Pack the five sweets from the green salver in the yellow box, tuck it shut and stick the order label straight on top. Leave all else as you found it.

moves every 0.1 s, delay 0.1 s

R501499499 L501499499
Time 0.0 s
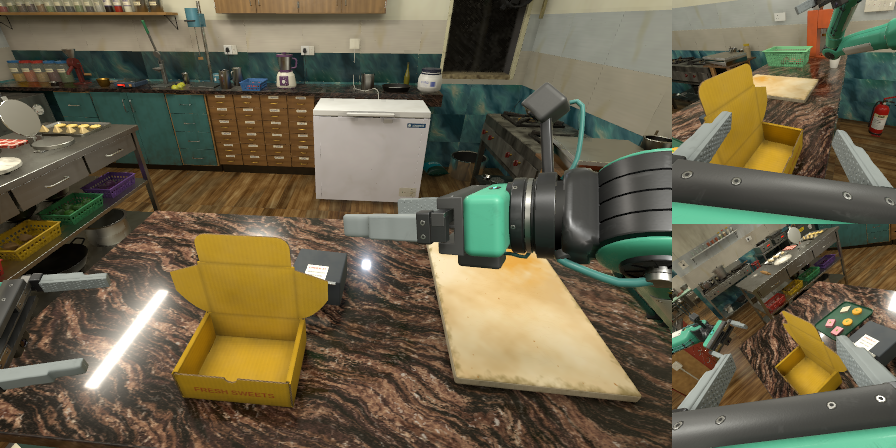C532 R513546326418529550557527578110e627590310 L427581319595513529526522406110e341560217 E496532

R501497499 L501497499
R501492499e500493500 L501492499e500494501
R501484498e500486499 L501484499e500486501
R501477498e500480499 L501477498e500480501
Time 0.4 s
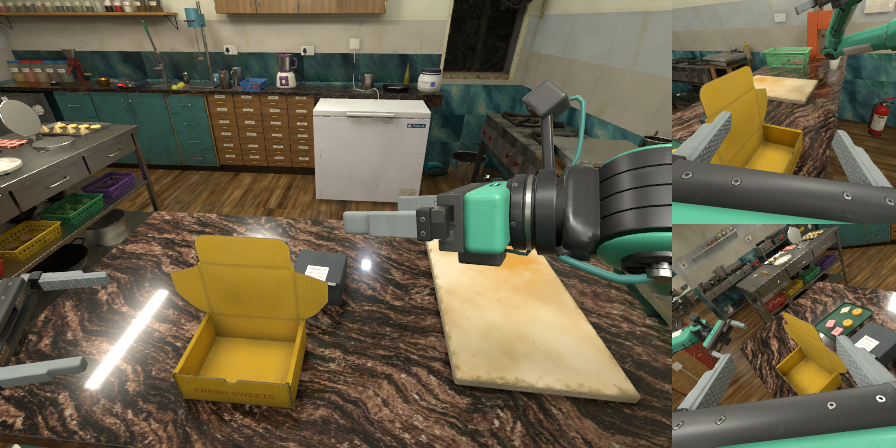C532 R513545326418529550557527578110e627591310 L427581319595513529526522406110e341561217 E496532

R501473498e499476501 L501472498e500478501
R501473499e499475502 L501473499e500478501
R501476499e500478501 L501477499e500480502
R501478499e500480500 L501478499e500482501
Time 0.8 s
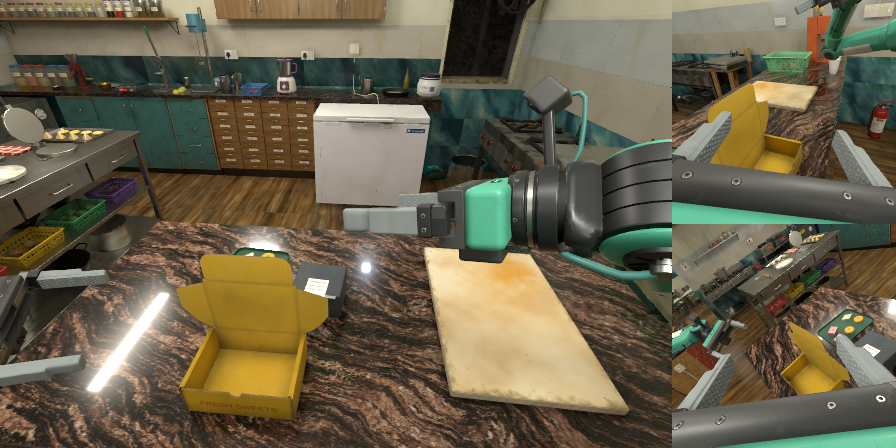C532 R513544326418529550557527578110e627589311 L427580319595513529526522406110e341560217 E496532

R501478499e500480499 L501477499e500481501
R502477498e500479499 L501476499e500479502
R502477498e500479499 L501477499e500479502
R501479499e501480499 L501479498e500480502
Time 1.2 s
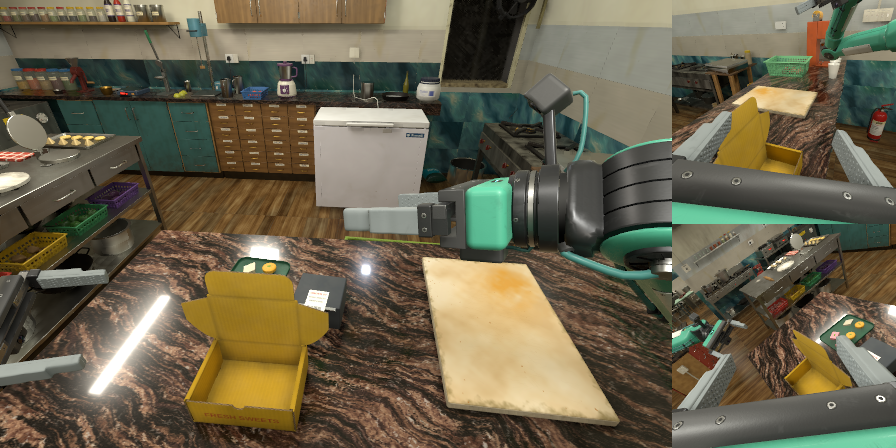C532 R513544326418529550557527578110e627589311 L427580319595513529526522406110e341560217 E496532

R501484499e502484497 L501483498e500481502
R501490498e502491497 L501490499e500488502
hold
R501499499
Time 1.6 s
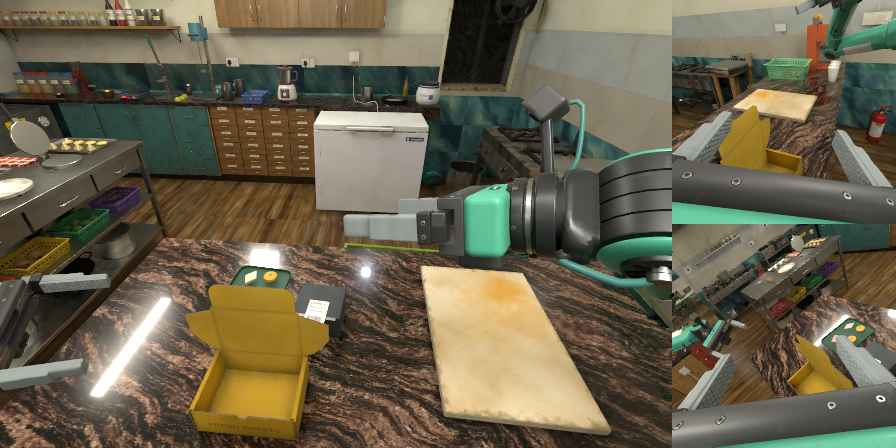C532 R513546326418529550557527578110e627591310 L427582319595513529526522406110e341560217 E496532

hold
hold
hold
B500503498
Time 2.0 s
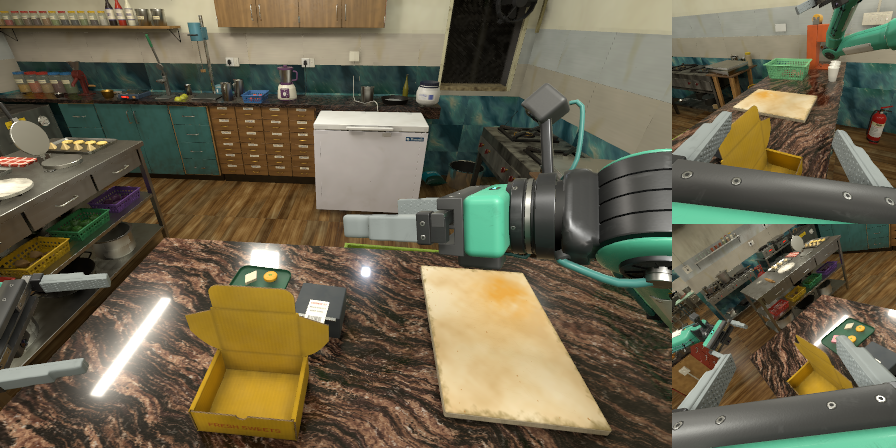C532 R513546326418529550557527578110e627590310 L427581319595513529526522406110e341560217 E496532

B499510490
B499520480
B499531469
B499542460
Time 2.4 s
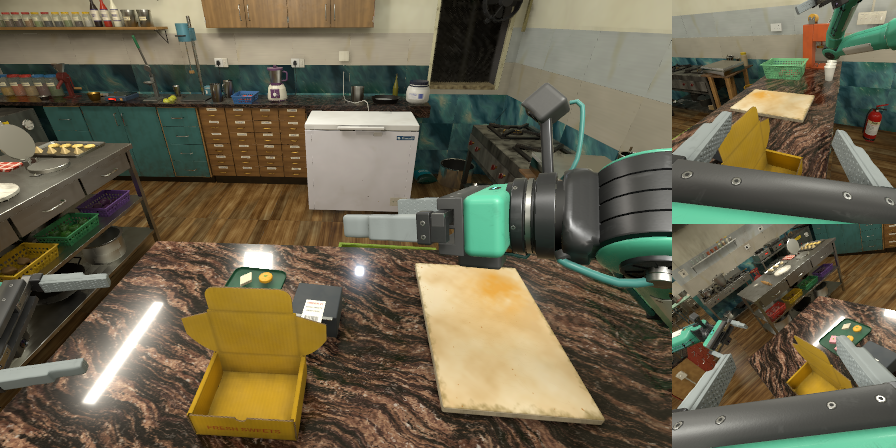C532 R513546326418529550557527578110e626591310 L426581319595514529526522406110e339560217 E496532

B499551452
B499557446
B499562440
B499565437
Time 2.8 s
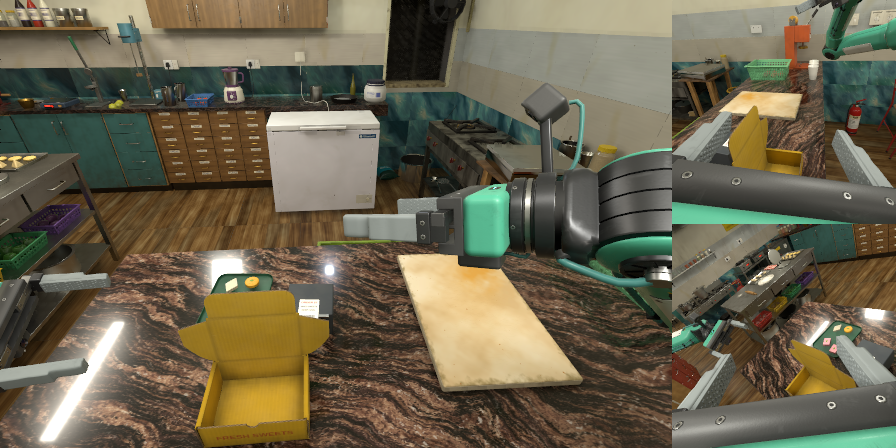C532 R513546326418529550557527578110e627591310 L427581319595513529526522406110e341560218 E496532

B500567435
B500566436
B500564438
L501499499 B499559443
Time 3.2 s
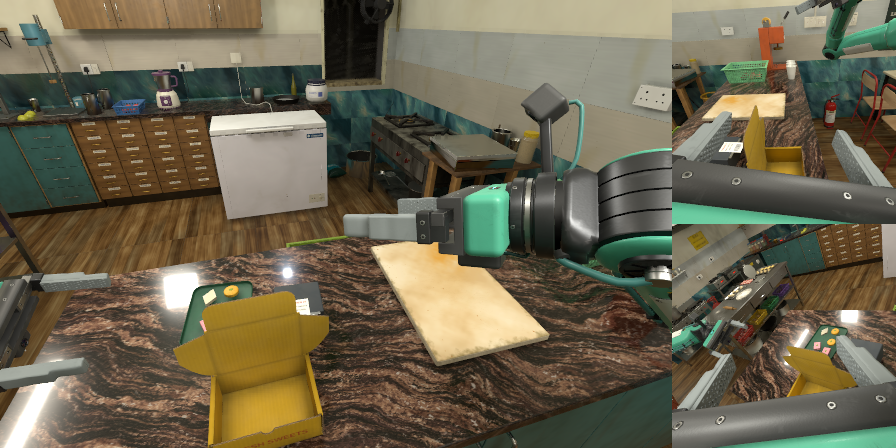C532 R513546327418529550557526578110e628591310 L427582319595513529526522406110e341561218 E496532

B499553448
B499545456
B499536465
B499526475
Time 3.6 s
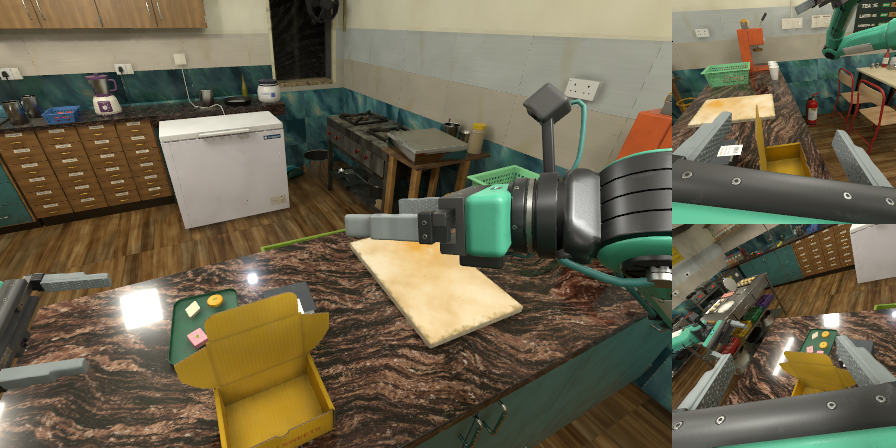C532 R514546327418529550557526578110e629591310 L427582319595513529526522406110e342560218 E496532

B499515485
hold
hold
hold
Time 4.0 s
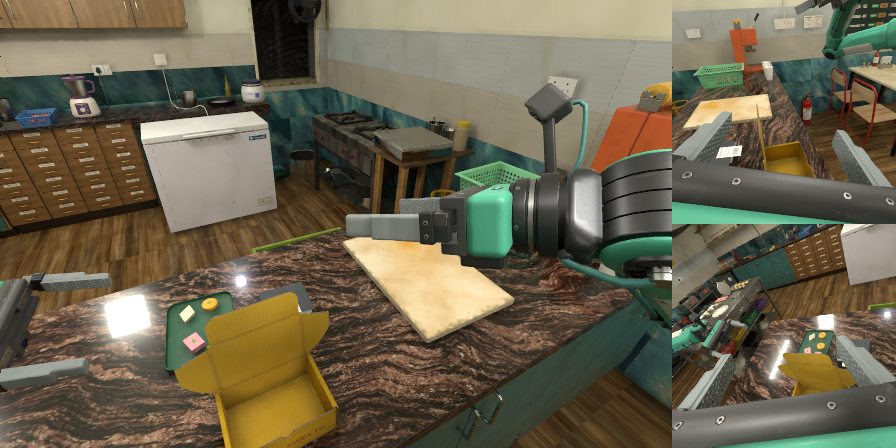C532 R514546326418529550557527578110e628591310 L427581319595513529526522406110e341560217 E496532

hold
hold
hold
hold
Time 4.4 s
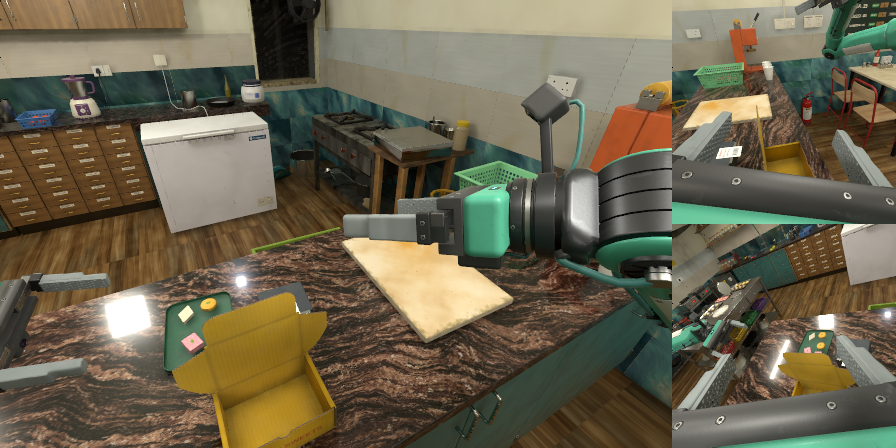C532 R513546326418529550557527578110e627590310 L427581319595513529526522406110e341560217 E496532

hold
E501501
E514512
E539535
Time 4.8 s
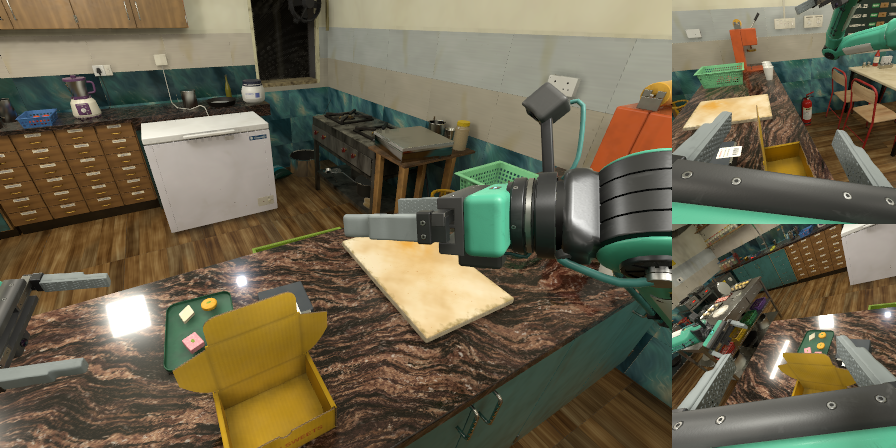C533 R514546326419529551558527577110e628590309 L428581320595513528525522406110e341560219 E496533

E566559
E578570
E568561
hold
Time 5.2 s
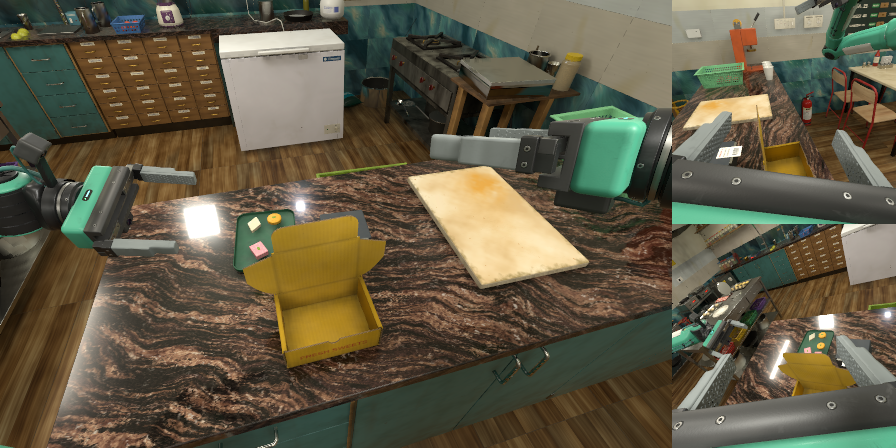C548 R542540321437529572577527558110e646584272 L457575339599513500497522402110e345554267 E513547

hold
hold
hold
hold
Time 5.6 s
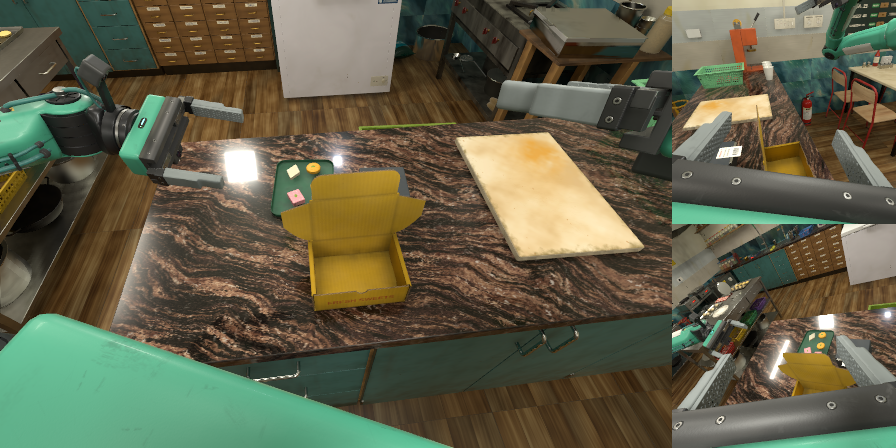C551 R548539319442529576581527552110e649583263 L464574343599513493491522403110e348553279 E517551

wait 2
R505506502500500498500 L506503492500504502500
R510515506499499496500 L514509484499508505500
R517527512499498492500 L526518475498513510500
R523538516498498490500 L534527469497517515500
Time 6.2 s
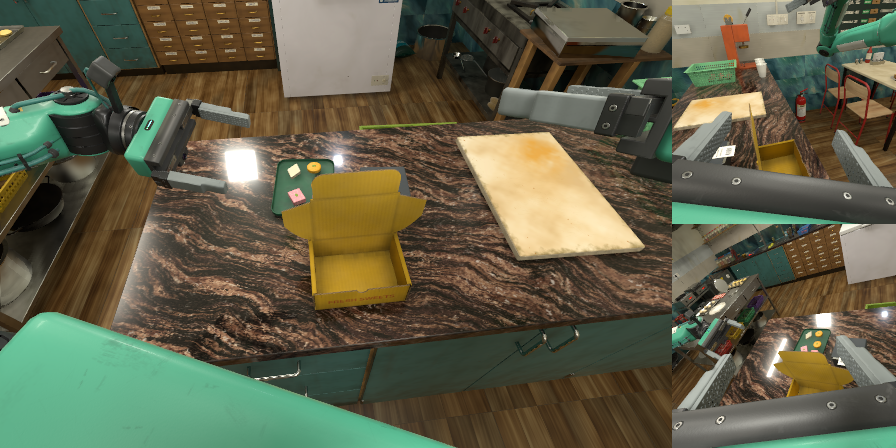C551 R551543322442532575582523553110e651586258 L469577339597518485482520404110e350559284 E517551

R526546517497497489500 L538534474498514519500
R527549515497496488500 L538537484500508523500
R526551510497495488500 L535535498502497523500
R524553506496494489500 L530530513503487521500
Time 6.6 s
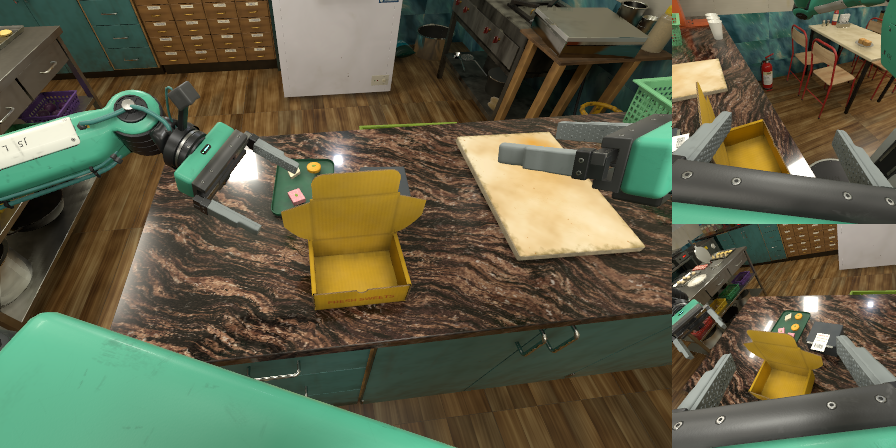C551 R561563329445545570582511557110e654592243 L484592330584544469462508408110e360576301 E517551

R522554502496494490500 L522521524501479516500
R521554499496494490500 L515513530500474511500
R518553496495493491500 L508507533499471507500
R516548494495493493500 L501504534498470504500
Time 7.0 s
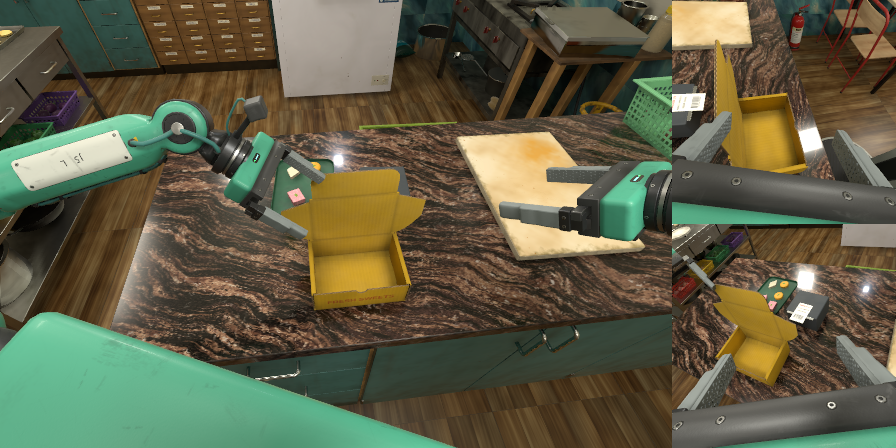C551 R571588330446557562577502564110e656594231 L493601341578562495491503400110e365577309 E517551

R513536494497495495500 L488505533497471502500
R508523494498497496500 L475507533497473502500
R503511496 L461510534497476503500
R500503498499499499500 L455513537497477503500
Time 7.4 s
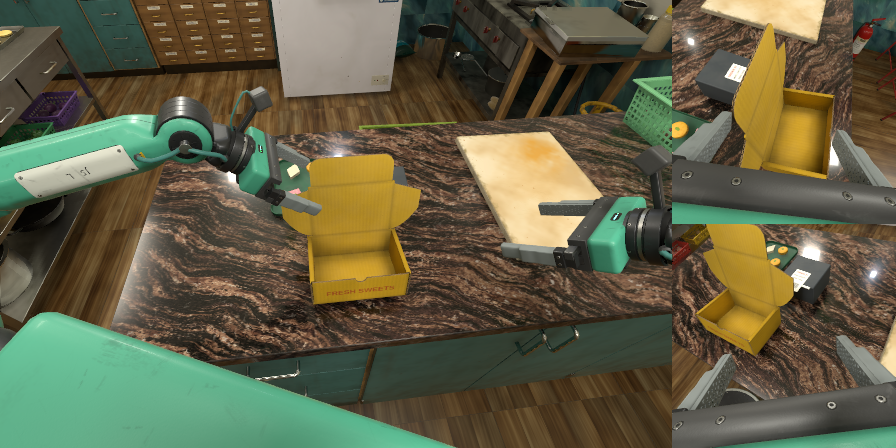C551 R575602328447564556572500569110e656594225 L486604356572566523532499405110e361574305 E517551

L461518544497477503500
L472521551497476504500e505504507
L483525555497475505500
L491527557497474505500
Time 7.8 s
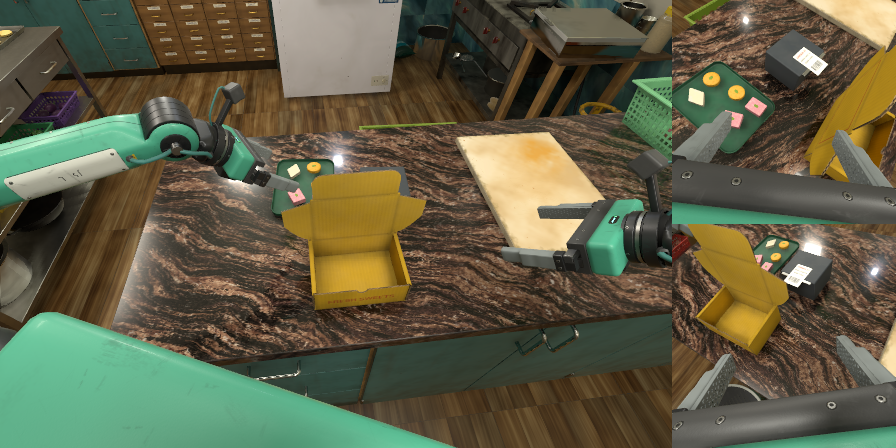C551 R576602329447564555572500570110e657594226 L472612376556571542562497422110e363575306 E517551

R500499499 L494528555497475505500
L495526550498477504500
L496519537499482503500
L498512523499488502500
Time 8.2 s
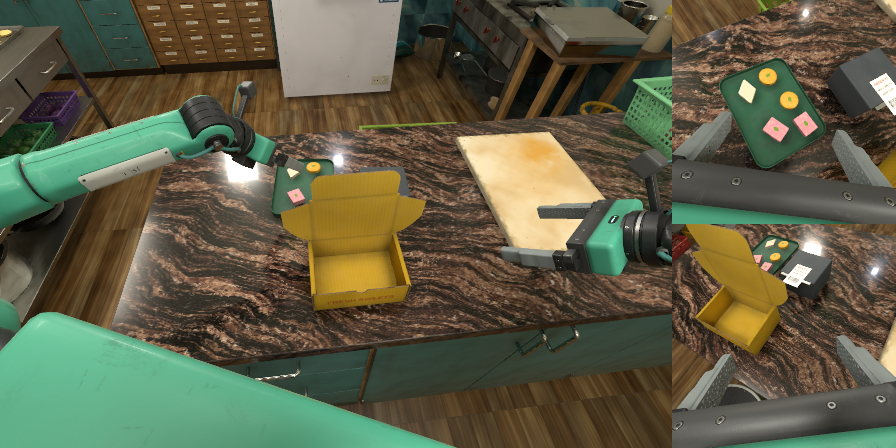C551 R576602328447564555572500570110e656594226 L468624399535576555585499448110e374585316 E517551

L499504510
L500500502500498501500
L500499499
hold
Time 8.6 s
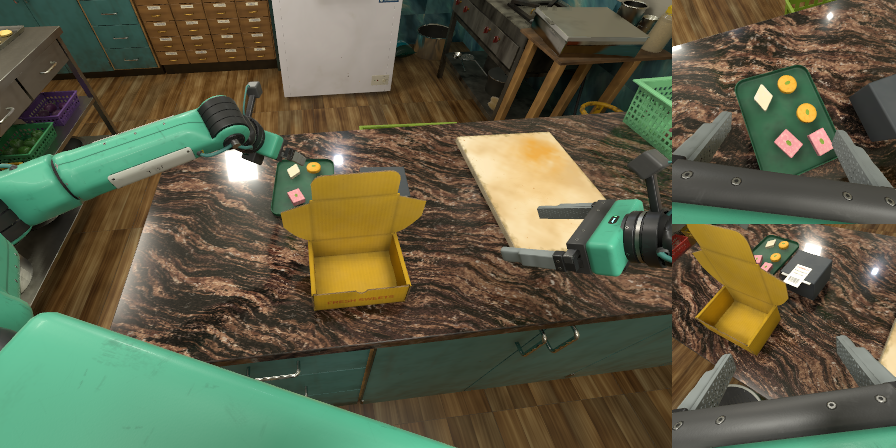C551 R576602328447564555572500570110e657594226 L468626404529577557589500455110e376586318 E517551

hold
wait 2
R499498498
L500498498
hold
